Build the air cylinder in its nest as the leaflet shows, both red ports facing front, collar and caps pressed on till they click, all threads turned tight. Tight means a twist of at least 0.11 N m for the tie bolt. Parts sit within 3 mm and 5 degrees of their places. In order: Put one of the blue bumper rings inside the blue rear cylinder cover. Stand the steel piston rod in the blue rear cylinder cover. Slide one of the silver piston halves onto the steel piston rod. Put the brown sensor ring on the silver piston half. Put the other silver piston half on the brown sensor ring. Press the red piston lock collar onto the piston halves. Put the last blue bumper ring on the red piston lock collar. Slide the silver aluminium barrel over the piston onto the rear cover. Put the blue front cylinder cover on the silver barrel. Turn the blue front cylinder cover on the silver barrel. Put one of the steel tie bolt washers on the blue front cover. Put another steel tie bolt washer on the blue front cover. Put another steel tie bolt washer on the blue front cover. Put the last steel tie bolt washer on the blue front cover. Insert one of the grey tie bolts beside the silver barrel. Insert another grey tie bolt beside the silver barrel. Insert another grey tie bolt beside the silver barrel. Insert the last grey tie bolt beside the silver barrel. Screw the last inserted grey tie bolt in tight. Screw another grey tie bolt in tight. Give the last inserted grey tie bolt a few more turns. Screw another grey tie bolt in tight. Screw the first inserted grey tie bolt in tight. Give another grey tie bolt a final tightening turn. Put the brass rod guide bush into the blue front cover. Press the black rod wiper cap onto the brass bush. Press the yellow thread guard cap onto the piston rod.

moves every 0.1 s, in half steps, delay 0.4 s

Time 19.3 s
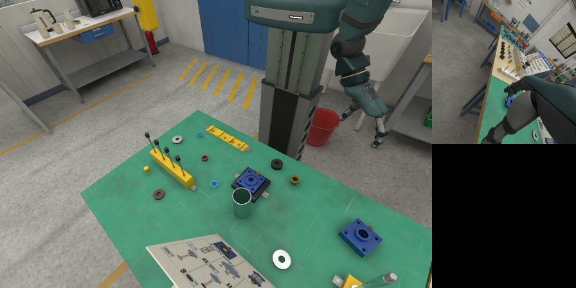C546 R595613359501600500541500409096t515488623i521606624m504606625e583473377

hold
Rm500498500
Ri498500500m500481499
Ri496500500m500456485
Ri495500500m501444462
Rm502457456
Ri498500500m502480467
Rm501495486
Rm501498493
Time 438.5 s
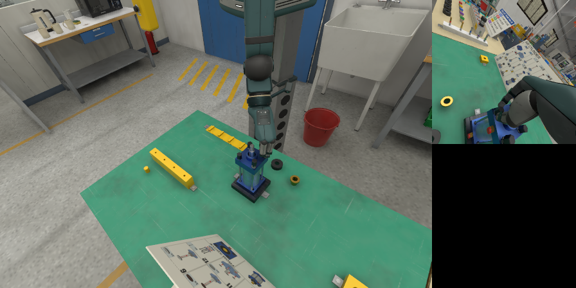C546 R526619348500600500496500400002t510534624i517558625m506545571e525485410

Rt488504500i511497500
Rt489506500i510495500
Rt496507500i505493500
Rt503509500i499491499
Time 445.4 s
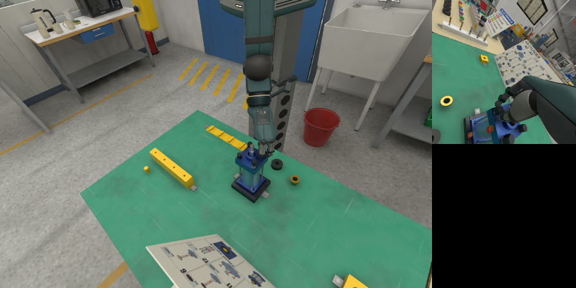C546 R526619348500600500496500400000t505538625i525555626m506545571e524484410

Rt509508497i496493497
Rt509508497i496493497
hold
Rt508509497
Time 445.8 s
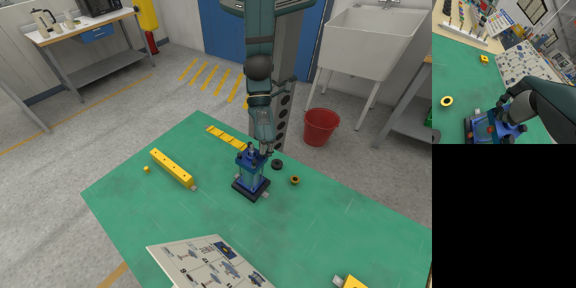C546 R526619348500600500496500400000t508536625i523556626m506545571e524485410

Rt505506498i500495498
Rt505499500i499502500
Rt505496500i499505500
Ri499505500
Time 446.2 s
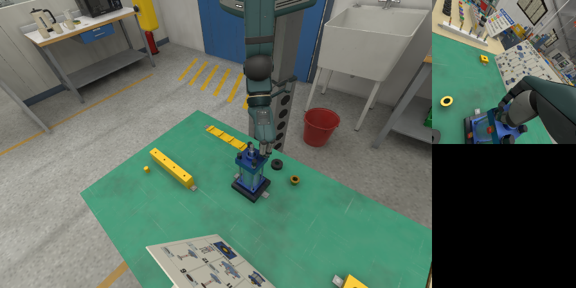C546 R526619348500600500496500400002t511534624i517558625m506545571e525485410

hold
Rt500499500i500502500
Rt499499500
Rt499500500
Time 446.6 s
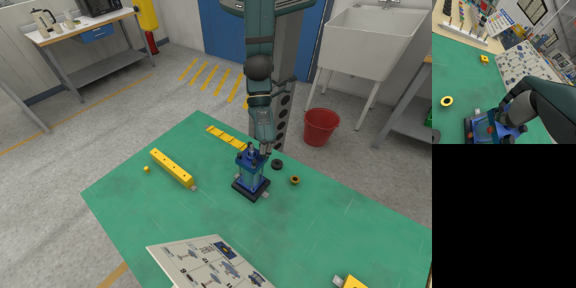C546 R526619348500600500496500400006t514532624i516560626m506545571e525485410

Rm500500501
Rm500499503
hold
Rt499505500i500495500
hold
Ri500495500
Rt500501500i500498500
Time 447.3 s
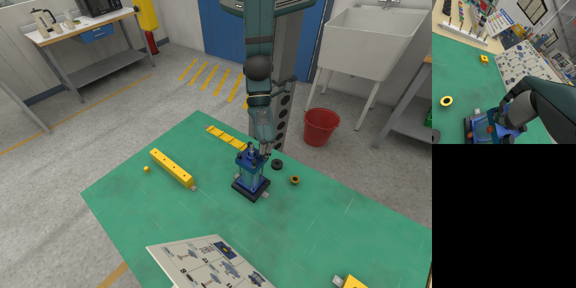C546 R526619348500600500496500400009t516530624i516563625m506545572e524485410

Rt501505498i501495498m500500499
Rt501508497i501492497m500500497
hold
Rt501508498i501492498m500500497
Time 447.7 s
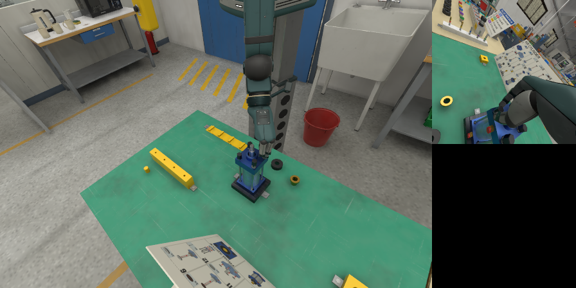C546 R526619348500600500496500400004t515533624i516560625m506544573e524484410

Rm500500497
Rm500500497
Rm500500497
Rt501506499i501495499m500500497
Rt501504499i501497499m500500497
Rm500500499
hold
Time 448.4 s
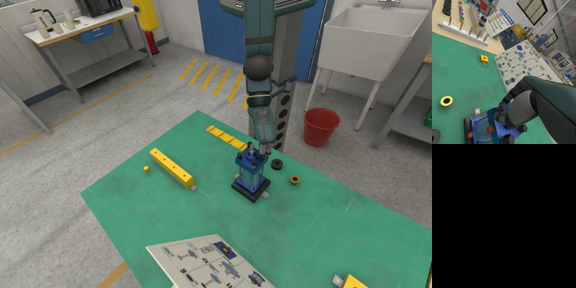C546 R526619348500600500496500400004t515533624i516559626m506544569e524485410

Ri500496499m500500501
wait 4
Ri501497499m500500501
Rt500496500i500504500m500500502
Rt498495500i501505500m500500503
Rt494497500i505503500m500500503
Rt490501500i510499500m500500503
Rt488505500i511495500
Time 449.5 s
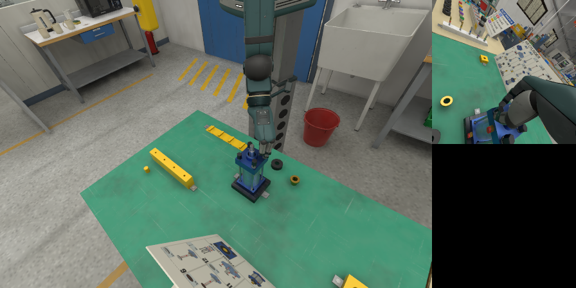C546 R526619348500600500496500400004t515533624i516560626m506544567e524485410

Rt492507500i508494500m500500502
Rt499508500i502493500
Rt505509499i497491498
Rt508510499i495490498m500500501
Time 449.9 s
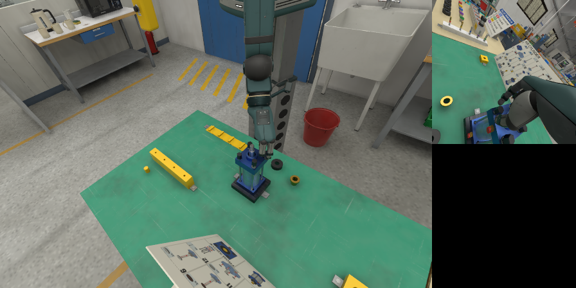C546 R526619348500600500496500400009t508530624i523563626m506544571e524485410

Rt508505499i496494498
Ri496495498
Rt508504499m500501501
Rt508505499i496495498
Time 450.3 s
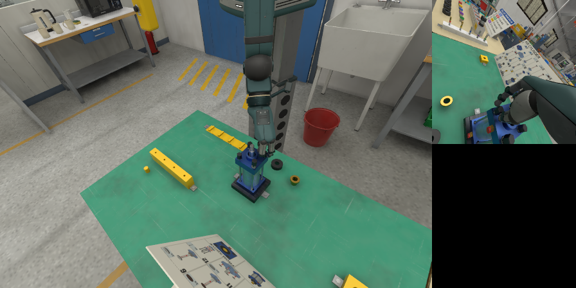C546 R526619348500600500496500400000t504538624i527554625m506544573e524485410

Rt508506498i495495498
Rt508506498i495495498
Rt508507497i495494497
Rt508508497
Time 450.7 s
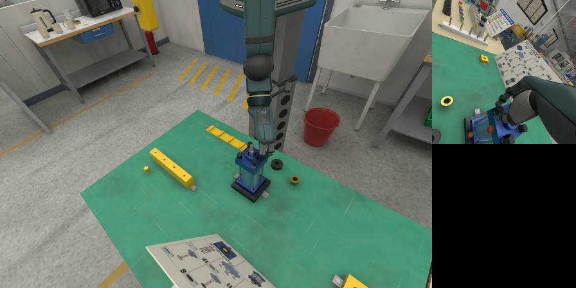C546 R526619348500600500496500400000t507536625i524555626m506544573e525485410

Rt508508497
Rt505498500i498503500
Rt504495500i498506500
Rt503495500
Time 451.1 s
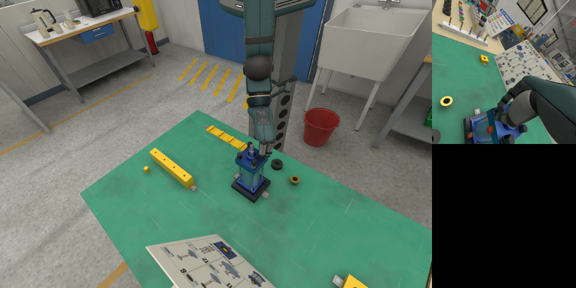C546 R526619348500600500496500400002t511534624i519557626m506545574e525485410

Rt498497500i503504500
Rt491500500i508500500
Rt487504500i512496500
Rt488506500i511494500
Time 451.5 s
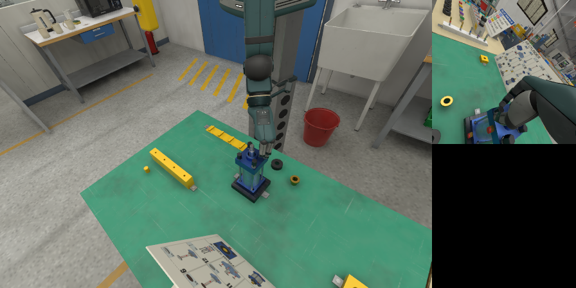C546 R526619348500600500496500400008t515531624i515562626m506545574e525485410

Rt495507500i505493500
Rt503509500i499492499
Rt508510499i495490498
Rt509507500i495493498
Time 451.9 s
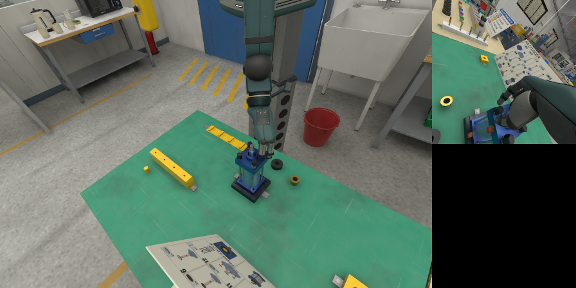C546 R526619348500600500496500400008t506531624i525562626m506545574e524485410

Rt507505499
Rt507505499i496495498
Rt507505498
Rt508506498i496495498
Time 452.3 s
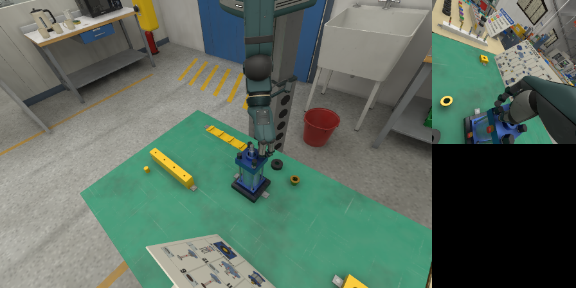C546 R526619348500600500496500400000t505538624i526554626m506545574e524485410

Rt508506497i495495497
Rt509507497i495495497
Ri496494497
Rt508508498
